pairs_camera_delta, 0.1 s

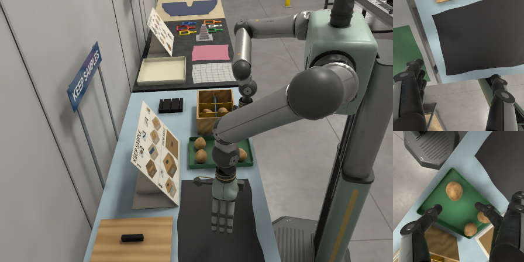R 201 22 1460, -5 85 52, -68 35 -64, 64, tips 0 -42 145, 23 101 131, 0 40 146, -23 101 131. L 93 247 1028, 6 79 60, 23 -60 77, 126, tips 0 76 145, 23 -74 147, 0 -74 147, -23 -74 147. Base. Camera 1052, -5 -80 -60

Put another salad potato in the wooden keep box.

R: position x=+1 y=+19 z=+15 rotation rx=+0.1 ry=+1.2 rz=+0.8 grip=+1 thumb thumb_x=+0 thumb_y=+0 thumb_z=+0 index index_x=+0 index_y=+3 index_z=-3 middle middle_x=+0 middle_y=+0 middle_z=+0 ring ring_x=+0 ring_y=+2 ring_z=-2 | L: position x=+0 y=+0 z=+0 rotation rx=+0.0 ry=-0.1 rz=+0.1 | base forward=+0 left=+0 turn_left=+0.0
